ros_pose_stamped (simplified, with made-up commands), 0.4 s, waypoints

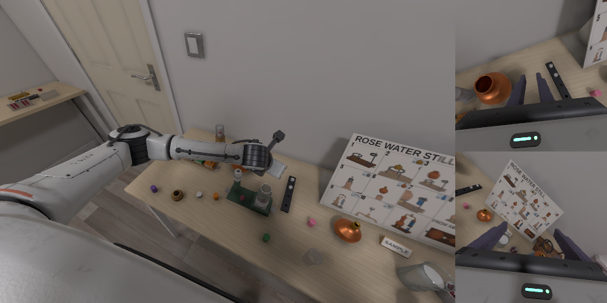R 336 -514 1057, 83 1 -55, 28 -87 41, 128. L 564 -10 869, 61 -23 -76, -35 -94 0, 29. Base. Head 20 46. Camera 146 27 1340, 66 23 -72, 33 -94 0
right_pose: {position: {x: 0.3356, y: -0.5136, z: 1.0565}, orientation: {x: 0.850, y: 0.229, z: 0.459, w: 0.117}}
right_gripper: {position: 0.1280}
left_pose: {position: {x: 0.5640, y: -0.0102, z: 0.8686}, orientation: {x: 0.922, y: -0.168, z: 0.344, w: 0.064}}
left_gripper: {position: 0.0287}
base: {forward: 0.0000, left: 0.0000, turn_left: 0.000}
head: {pan: 0.341, tilt: 0.797}

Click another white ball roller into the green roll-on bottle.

right_pose: {position: {x: 0.3357, y: -0.5137, z: 1.0564}, orientation: {x: 0.850, y: 0.230, z: 0.459, w: 0.116}}
left_pose: {position: {x: 0.5578, y: -0.1086, z: 0.8007}, orientation: {x: 0.915, y: -0.229, z: 0.322, w: 0.083}}
